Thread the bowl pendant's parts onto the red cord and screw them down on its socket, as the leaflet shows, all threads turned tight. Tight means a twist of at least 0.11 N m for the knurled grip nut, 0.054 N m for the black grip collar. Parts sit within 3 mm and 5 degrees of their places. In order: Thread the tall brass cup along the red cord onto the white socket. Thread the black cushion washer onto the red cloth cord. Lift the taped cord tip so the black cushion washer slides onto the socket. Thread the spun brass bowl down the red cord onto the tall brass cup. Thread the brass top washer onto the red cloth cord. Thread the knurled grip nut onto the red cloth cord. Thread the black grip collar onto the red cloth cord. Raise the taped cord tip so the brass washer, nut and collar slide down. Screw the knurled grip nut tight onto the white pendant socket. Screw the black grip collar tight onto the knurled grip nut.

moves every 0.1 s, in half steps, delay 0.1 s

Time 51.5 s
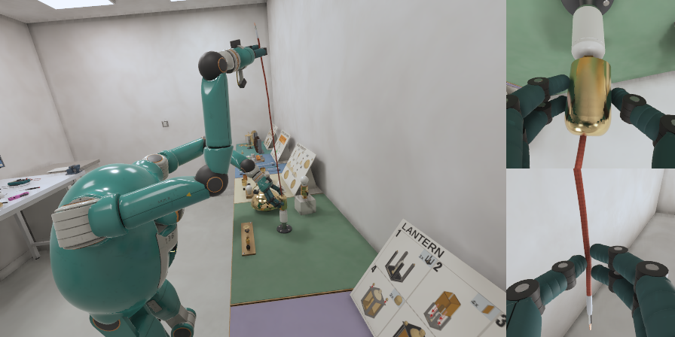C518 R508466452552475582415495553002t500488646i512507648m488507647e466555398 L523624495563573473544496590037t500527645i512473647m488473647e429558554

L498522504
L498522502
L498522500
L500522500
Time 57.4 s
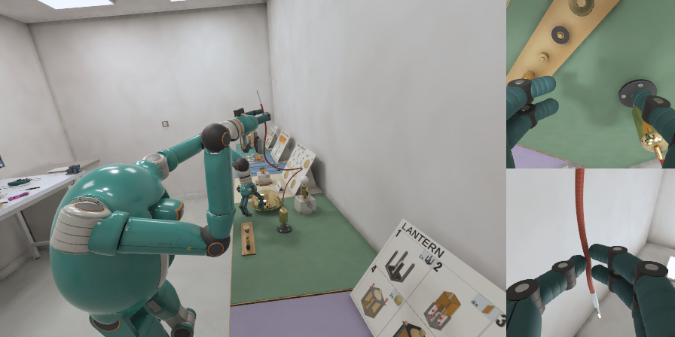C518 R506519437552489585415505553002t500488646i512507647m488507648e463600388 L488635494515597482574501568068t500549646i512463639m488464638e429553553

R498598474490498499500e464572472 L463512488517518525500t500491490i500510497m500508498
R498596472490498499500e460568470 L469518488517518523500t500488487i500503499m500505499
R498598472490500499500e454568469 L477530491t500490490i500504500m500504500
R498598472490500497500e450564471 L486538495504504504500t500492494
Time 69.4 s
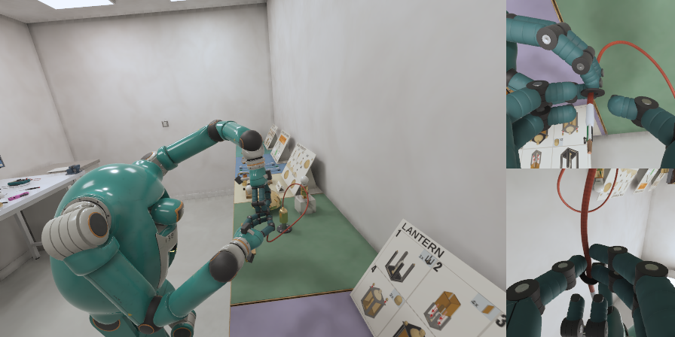C518 R502599416549496587413503549002t500488646i512507648m488507648e414646374 L502593418512598485529511595029t500524630i512479631m488479631e460533493

hold
hold
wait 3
L496462506
L491428512
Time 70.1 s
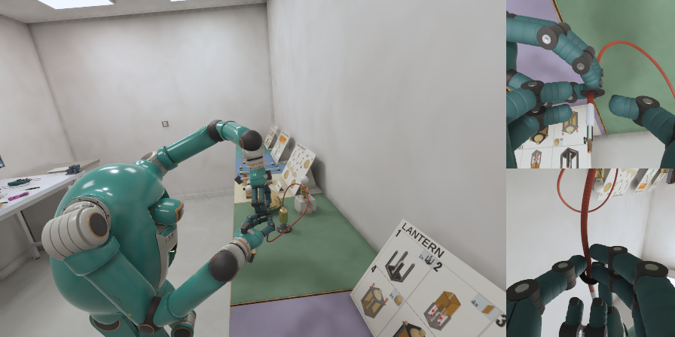C518 R502599416549496587413503549002t500488646i512507648m488507648e414646374 L502592418512598485529511595031t500524630i512477631m488476631e460533493

L489422521
L486436531
L485456549
L486476565
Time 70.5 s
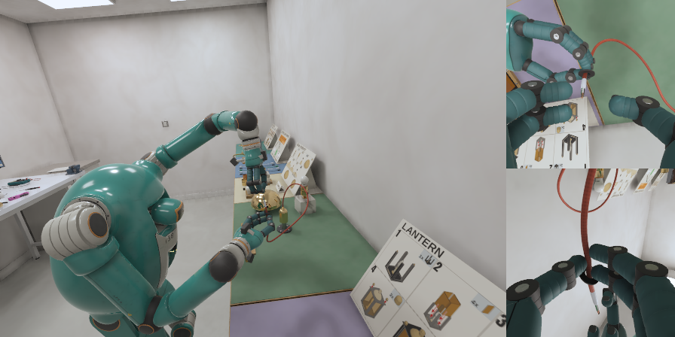C518 R502599416549496587413503549002t500488646i512507648m488507648e414646374 L500576424512598485529511595031t500524630i512477631m488476631e456526496

L483492579
L483500581
L489504551
L497502516500500502500
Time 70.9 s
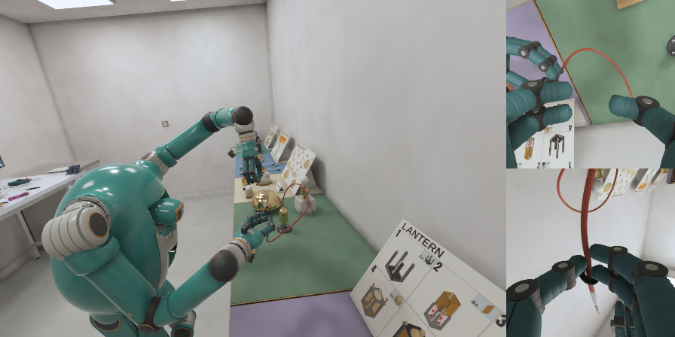C518 R502599416549496587413503549002t500488646i512507648m488507648e414646374 L497575440512598485529511595031t500524630i512477631m488476631e451525512

hold
hold
hold
hold
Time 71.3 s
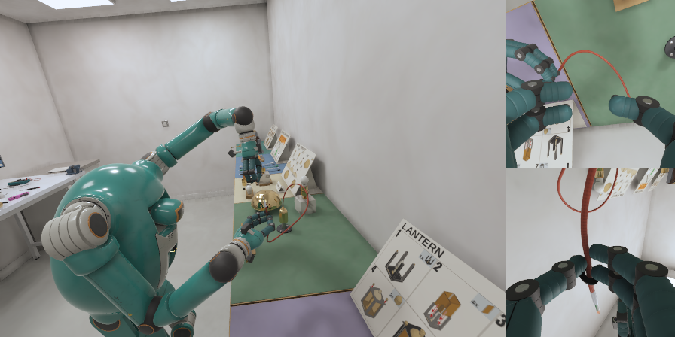C518 R502599416549496587413503549002t500488646i512507648m488507648e414646374 L496575441512598485529511595031t500524630i512477631m488476631e451525513

Lt500502502i500498502m500498502
Lt500511510i500487510m500488510
Lt500531517i500469517m500470517
Lt500541514i500461514m500461514
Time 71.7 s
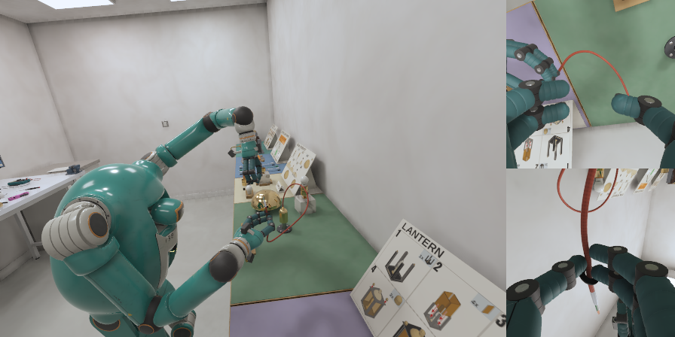C518 R502599416549496587413503549002t500488646i512507648m488507648e414646374 L496575441512598485529511595043t500530636i512470637m488470637e451525513

Lt500538506i500466507m500466507
hold
Lt500511498i500488498m500488498
hold
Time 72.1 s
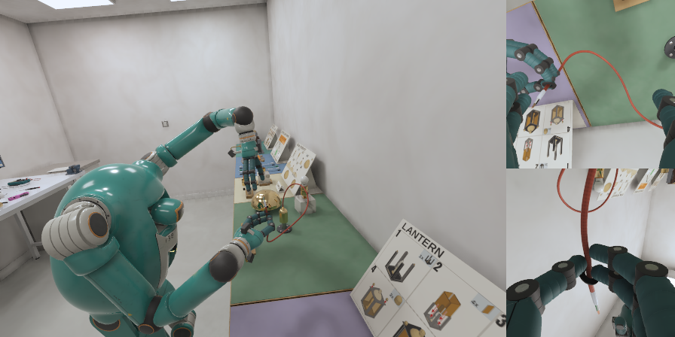C518 R502599416549496587413503549002t500488646i512507648m488507648e414646374 L496575441512598485529511595124t500572646i512431648m488431648e451525513

hold
L500504500490508491500t500490500i500508500m500508500
L502508500483516483500t500488500i500512500m500512500
L502510502479518479500t500488500i500512500m500512500
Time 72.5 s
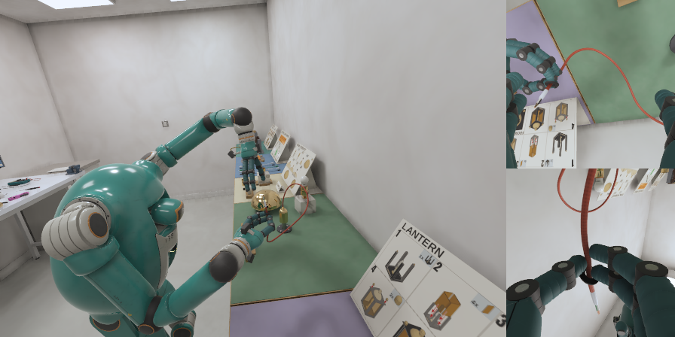C518 R502599416549496587413503549002t500488646i512507648m488507648e414646374 L497576440515597480533514593121t500569646i512432647m488431647e450526515

L502508500477518479500t500492499i500511499m500510499
L502510498479518481500t500494500i500511500m500511500
L504510498479518481500t500494500i500512500m500511500
L504510498479518481500t500494500i500512500m500512500
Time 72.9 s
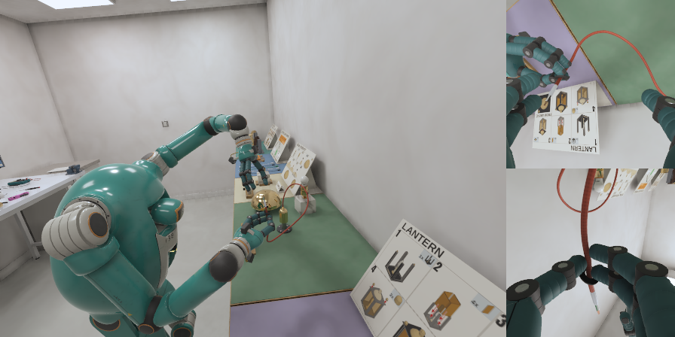C518 R502599416549496587413503549002t500488646i512507648m488507648e414646374 L497578440525589462549522585096t500558646i512446647m488445647e447531526

L502508500479518479500t500493500i500512500m500512500
L502508500479518479500t500492500i500512500m500512500
L502510498477518481500t500492500i500512500m500512500
L502512498477518481500t500491500i500512500m500512500
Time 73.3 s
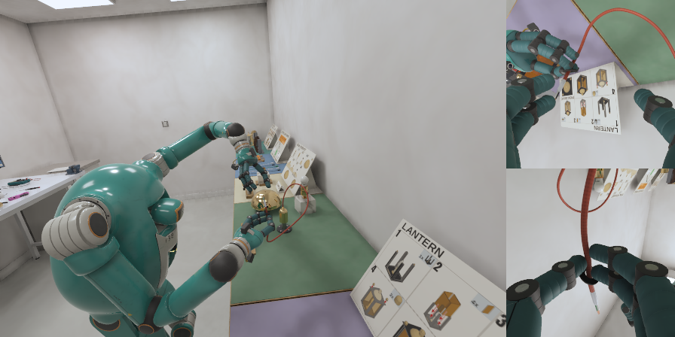C518 R502599416549496587413503549002t500488646i512507648m488507648e414646374 L498579439532577445563526573074t500550646i512460647m488459647e443538536

L504512498479518481500t500491500i500512500m500512500
L504510498479518481500t500491500i500512500m500512500
L504512498479518479500t500489500i500512500m500512500
L504512498479518479500t500488500i500505500m500505500
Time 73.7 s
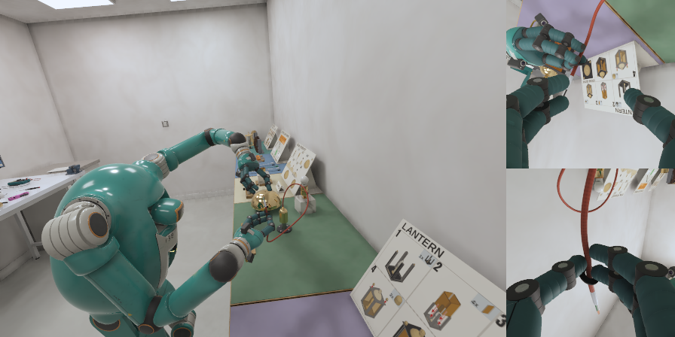C518 R502599416549496587413503549002t500488646i512507648m488507648e414646374 L499581438533562429576527559050t500540646i512474647m488473647e440547543

L504512498479518479500t500488500i500505500m500506500
L504512498479518481500t500487500i500503500m500504500
L504512498479518481500t500498499m500503499
L504512496479518481500t500496499i500505499m500506499
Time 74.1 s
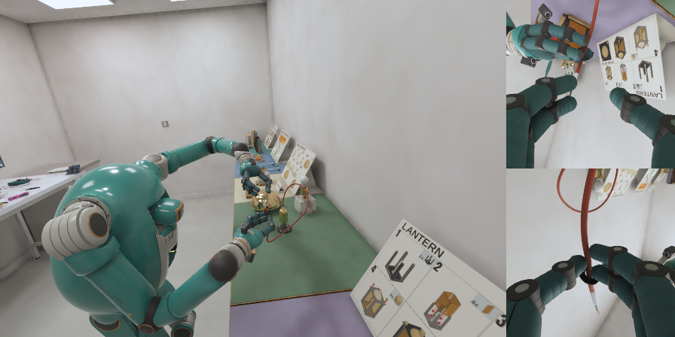C518 R502599416549496587413503549002t500488646i512507648m488507648e414646374 L500583437531544416587523544029t500526646i512480647m488480647e438558547

L504512496477518479500t500498500i500501500m500501500
L506512498479518479500t500494499i500502499m500502499
L506514498479518479500t500495499i500502499m500501499
L504512496479518479500t500499500i500499500m500499500
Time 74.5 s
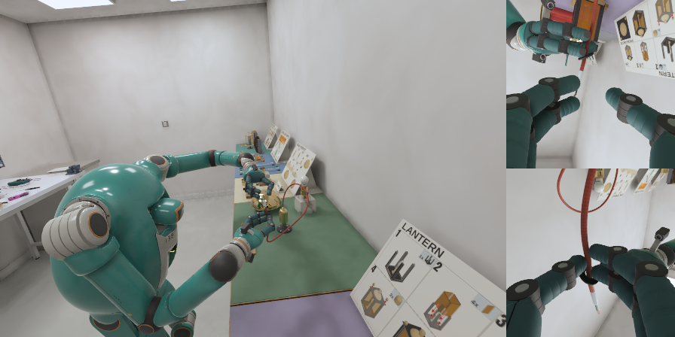C518 R502599416549496587413503549002t500488646i512507648m488507648e414646374 L501585436524525406595514528023t500522645i512482646m488482646e437576547

L504512496479518481500t500498500i500501500m500501500
L504512494479518481500t500499501i500498501m500498501
L504514494479518479500t500498500i500501500m500501500
L506512494479518479500t500500501i500498501m500498501
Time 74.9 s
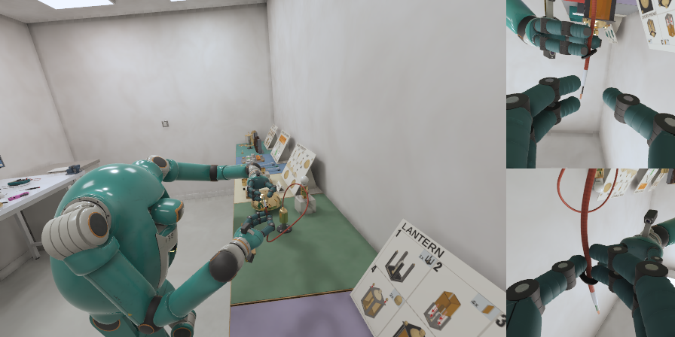C518 R502599416549496587413503549002t500488646i512507648m488507648e414646374 L501587435513507401599503513021t500520645i512482646m488482646e437596541

L506512496477518479500
L504512496477518481500
L504510494481516483500
L502506496489510487500
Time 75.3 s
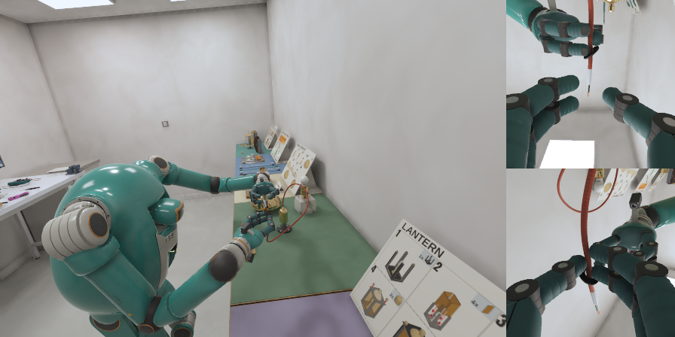C518 R502599416549496587413503549002t500488646i512507648m488507648e414646374 L502589435499489401599489500022t500520646i512481647m488481647e438610530

L500502498
hold
hold
hold
L501496476500500504500
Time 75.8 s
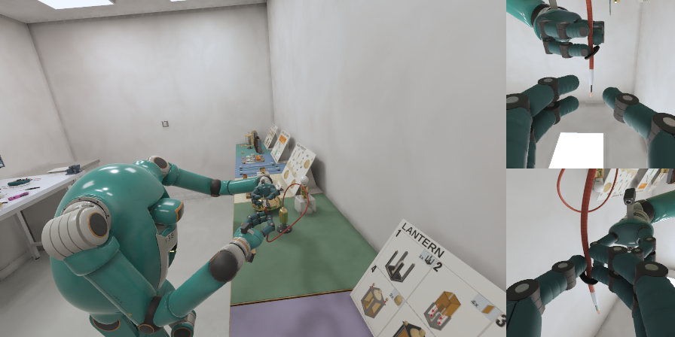C518 R502599416549496587413503549002t500488646i512507648m488507648e414646374 L502589434496486401599485498022t500520646i512481647m488481647e440612526

L501490452500500506500
L499490446
L499492454
L498496472
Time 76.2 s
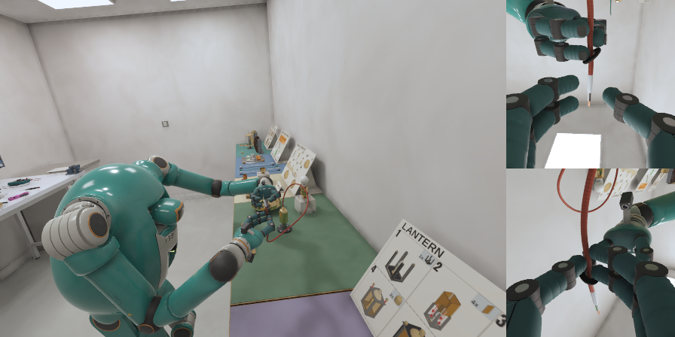C518 R502599416549496587413503549002t500488646i512507648m488507648e414646374 L502588426496486401599488498022t500520646i512481647m488481647e442612523

hold
hold
hold
L501498490500502500500
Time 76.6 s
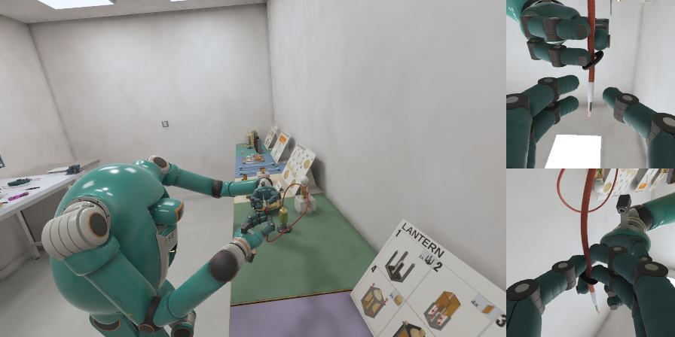C518 R502599416549496587413503549002t500488646i512507648m488507648e414646374 L502587423496486401599488498022t500520646i512481647m488481647e443612521

L501496482500502498500t500495500i500505500m500504500
L501498486t500494500i500506500m500505500
L500500496t500494500m500505500
Lt500494500i500506500m500505500
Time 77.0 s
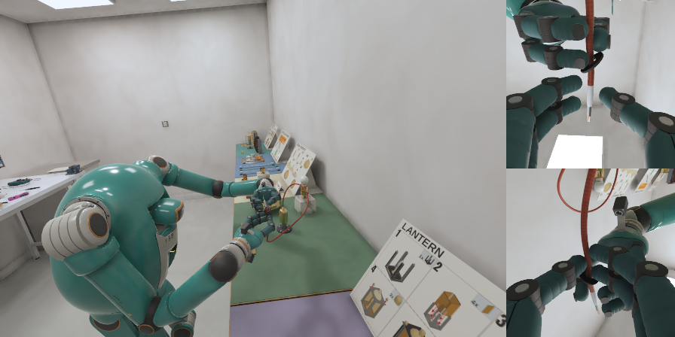C518 R502599416549496587413503549002t500488646i512507648m488507648e414646374 L502587420495486401599487497015t500516646i512485647m488484647e444612519

Lt500494500i500506500m500505500
Lt500494500i500506500m500505500
Lt500494500i500506500m500506500
Lt500499499i500502499m500506499
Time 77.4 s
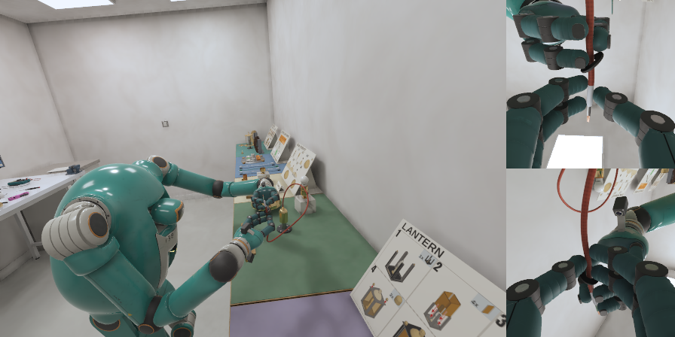C518 R502599416549496587413503549002t500488646i512507648m488507647e414646374 L502587420495486401599487497004t500510646i512490648m488489647e444611519

Lt500496498i500504498m500503499
Lt500492497i500507497m500505498
Lt500490497i500508498m500505498
hold
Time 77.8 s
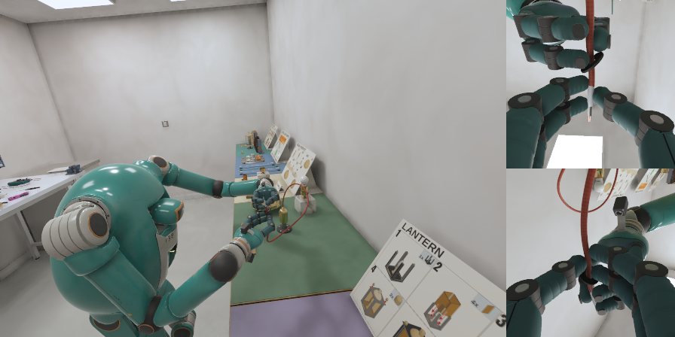C518 R502599416549496587413503549002t500488646i512507648m488507647e414646374 L502587420495486401599487497002t500510646i512490647m488491647e444611519

hold
hold
Ri500493497 Li500508497
Rt500506497i500497498m500497498
Rt500500499i500503499m500503499
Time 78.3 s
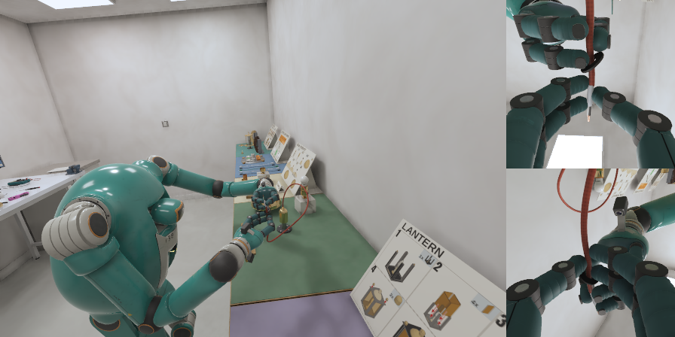C518 R502599416549496587413503549002t500488646i512507648m488507647e414646374 L502587420495486401599487497002t500509647i512491648m488491647e444611519

Rt500497499i500507499m500507499
Rt500496499i500508499m500508499
Rt500496500m500506500
Rt500498500
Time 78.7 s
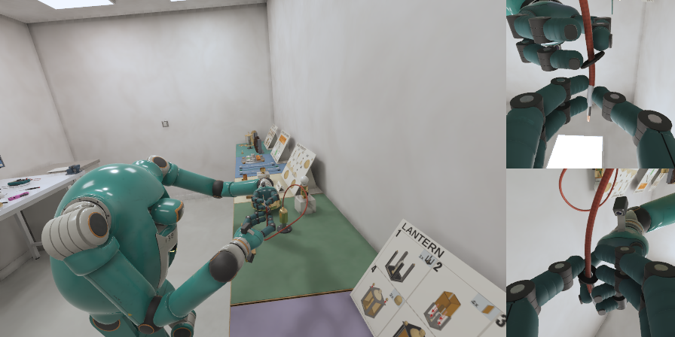C518 R502599416549496587413503549011t500485645i512513646m488513646e414646374 L502587420495486401599487497002t500509647i512491648m488491647e444611519

Ri500501500
R498500496t500496500i500504500m500505500
R485502475t500493500i500507500m500507500
R473504452
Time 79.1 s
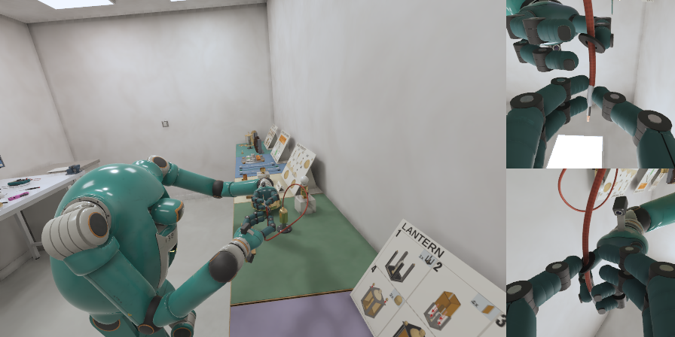C518 R501599415549496587413503549017t500482646i512517646m488517646e414646374 L502587420495486401599487497002t500509647i512491648m488491647e444611519

R468502440e478510473
R469502442
R480502467500500500500
hold
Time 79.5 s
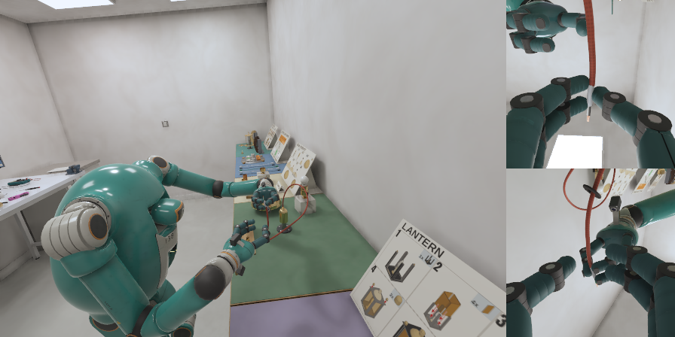C518 R495600404549496587413503550028t500477646i512522646m488522646e409648368 L502587420495486401599487497002t500509647i512491648m488491647e444612519

hold
L500494504500498500500
L501460520502488500500
L504424536502480500500
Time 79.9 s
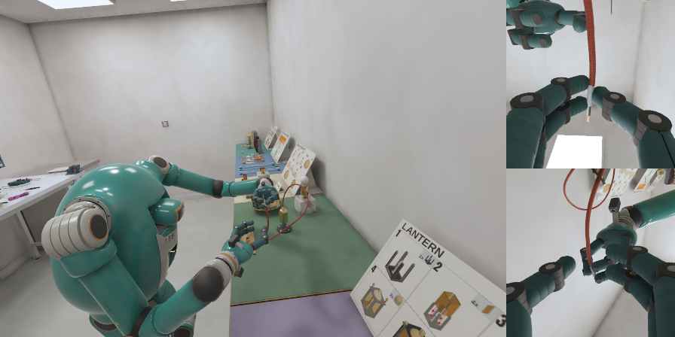C518 R495600403549496587413503550028t500477646i512522646m488522646e408648367 L502585421497486401599487499002t500509647i512491648m488491647e444611520

L503406546502476500500
R500500500 L503404546504474502500
L501404546504474502500
L501404546502474500500
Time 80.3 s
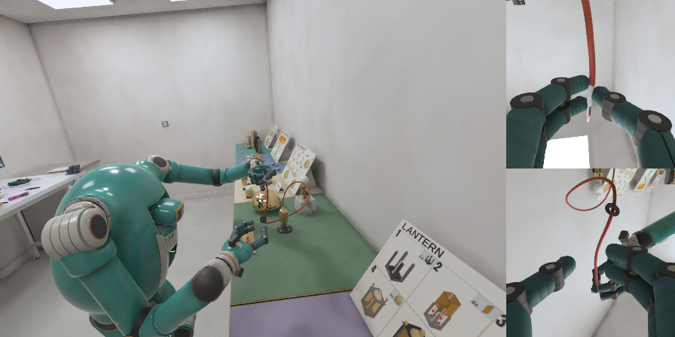C518 R495600403549496587413503549028t500477646i512522646m488522646e408648367 L503565431516489402598488517002t500509647i512491648m488491647e442600533

L503406544502474500500
L503404544502476500500
L501406544504476500500
L503406544504474500500
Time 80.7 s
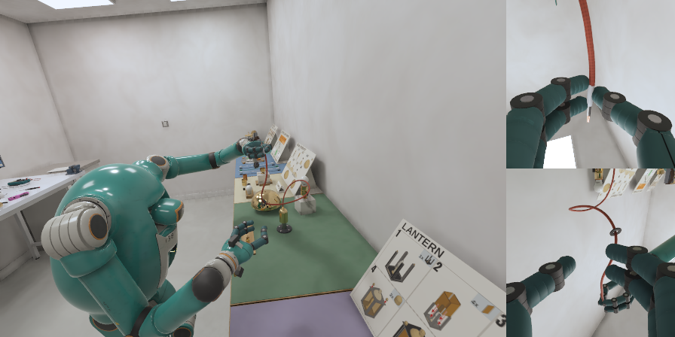C518 R495600403549496587413503549028t500477646i512522646m488522646e408648367 L505545441534491406593488535002t500509647i512491648m488491647e438580546

L503404544504474502500
L503406544504474502500
L503402546504474500500
L501404546504474500500
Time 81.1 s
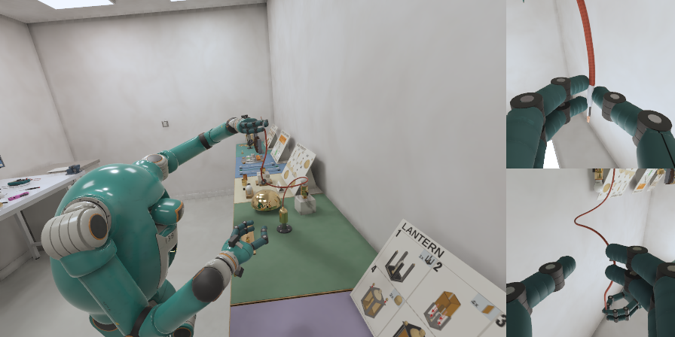C518 R495600403549496587413503550028t500477646i512522646m488522646e408648367 L506524450552495415584487552002t500509647i512491648m488491647e429553553

L501404546504474502500
L503404546502474502500
L503404546502474500500
L503406544504474500500
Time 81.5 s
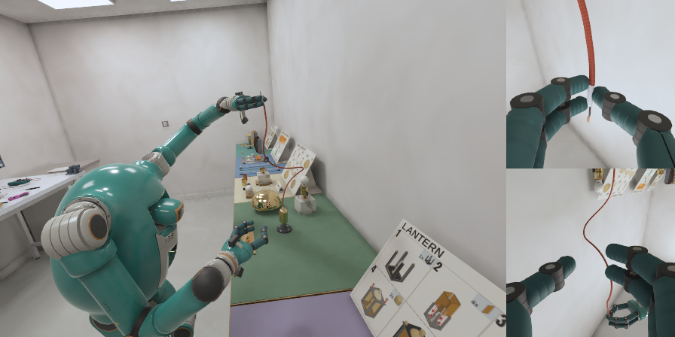C518 R495600403549496587413503550028t500477646i512522646m488522646e408648367 L507503461567497426573486567002t500509647i512491648m488491647e418533553

L503404544504474502500
L504408540504476502500
L500424526502484500500
L495442510
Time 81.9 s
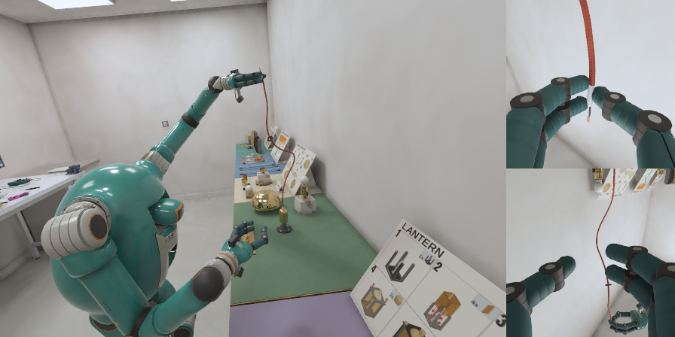C518 R495600403549496587413503550028t500477646i512522646m488522646e408648367 L508483470579500439560484579002t500509647i512491648m488491647e415524550

L496452504
L494452504
L494452502
L494452502
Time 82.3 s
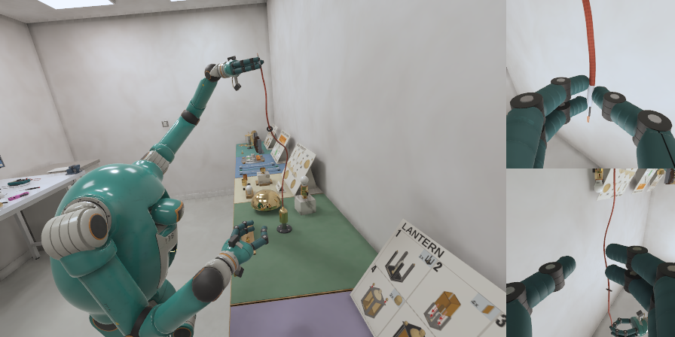C518 R495600403549496587413503550028t500477646i512522646m488522646e408648367 L507472471580500440559484579002t500509647i512491648m488491647e417520546

L494452502
L496450504
L496452504500498500500
L494450504
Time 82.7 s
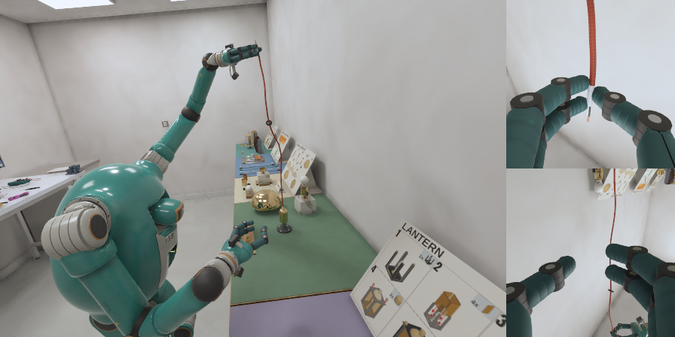C518 R495600403549496587413503550028t500477646i512522646m488522646e408648367 L506462472580500440559484579002t500509647i512491648m488491647e419516542

L494452504
L496454502
L498472502
hold
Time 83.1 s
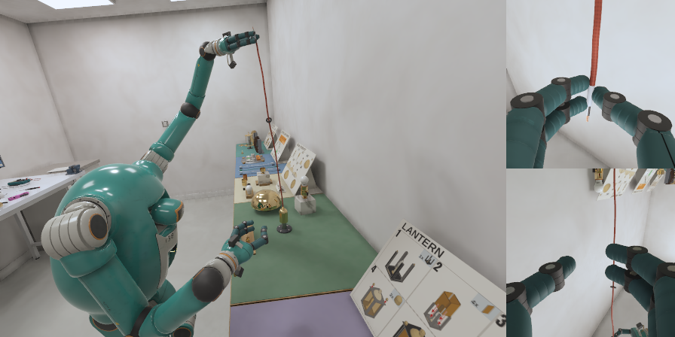C518 R495600403549496587413503550028t500477646i512522646m488522646e408648367 L505452472580500441559484579002t500509647i512491648m488490647e421511536

hold
hold
hold
hold
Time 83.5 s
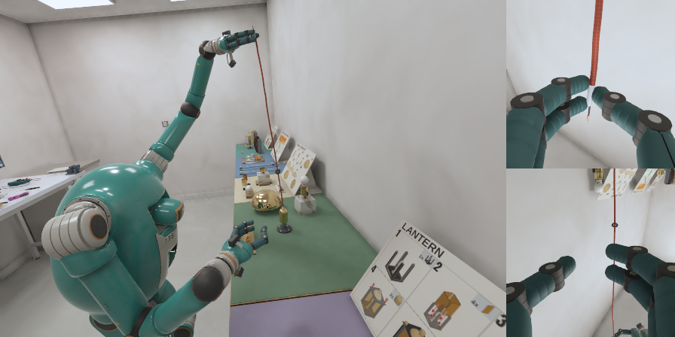C518 R495600403549496587413503550028t500477646i512522646m488522646e408648367 L505452473581500441559484580002t500509647i512491648m488490647e421511536

hold
hold
hold
R500500500
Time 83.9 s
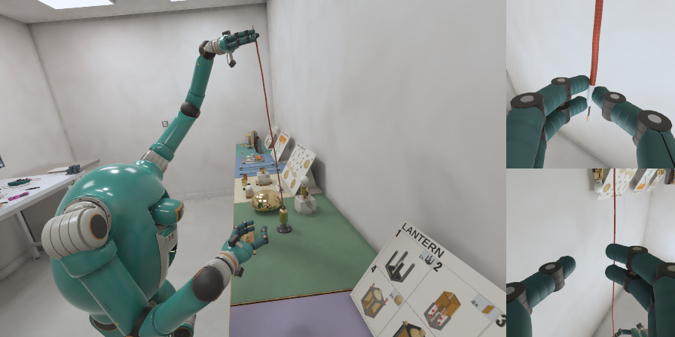C518 R495600403549496587413503550028t500477646i512522646m488522646e409648367 L505452473581500441558484580002t500509647i512491648m488490647e421511536

R500498502
R500488506500498496500
R499476514501496490500e511498487
R499464520499496484500e516496475
R496454528499494480500e522492467
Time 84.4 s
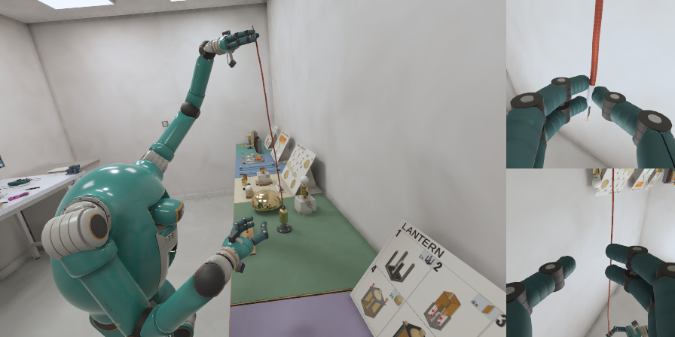C518 R495596406548494588413507548028t500477646i512522646m488522646e410648366 L505452473581500441558484580002t500509647i512491648m488490647e421511536

R494444538501490476500e528488464
R487438543502488472500e533486458
R481436549502488470500e537482450
R473436554504486470500e539476444
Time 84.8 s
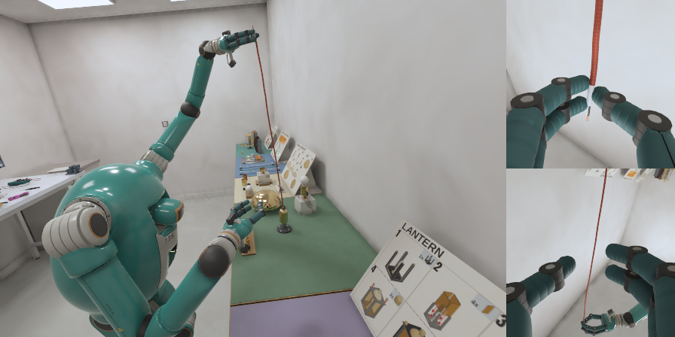C518 R492583414539485591412524541028t500477646i512522646m488522646e416646358 L505452473581500441559484580002t500509647i512491648m488490647e421511536

R466438558504484472500e544468440
R461448558504484474500e544462436
R459460558503484476500e544454434
R459470554503486480500e544446431
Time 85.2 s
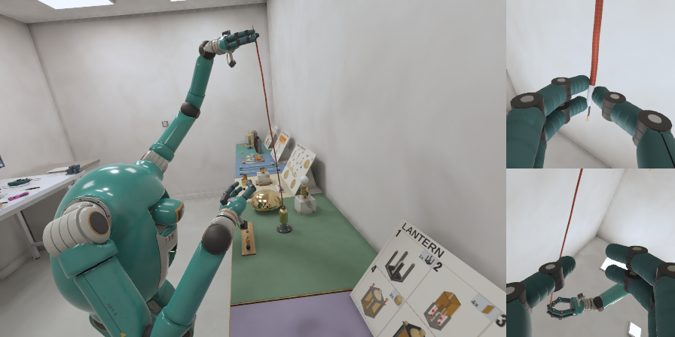C518 R484571427524477594415541532028t500477646i512522646m488522646e425639345 L505452473581500441559484580002t500509647i512491648m488490647e421511536

R463482548503488486500e542438428
R472500538500492492500e536432430
R482512529e532424430
R493522518500504502500e528420434
